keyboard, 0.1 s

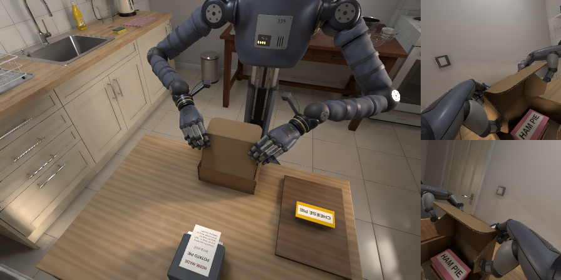R -20 517 545, 43 80 -42, 2 -47 -88, 50, tips 17 15 124, 21 80 126, 4 79 125, -12 80 121, -28 82 110. L 144 517 488, -60 80 -7, 56 48 68, 50, tips 16 -15 124, 21 -80 125, 4 -80 125, -12 -80 122, -28 -82 109. Camera 680, -1 69 73, 100 1 0

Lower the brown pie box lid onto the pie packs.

R> d1 f4 w3 k1 L> d1 f4 w4 k1
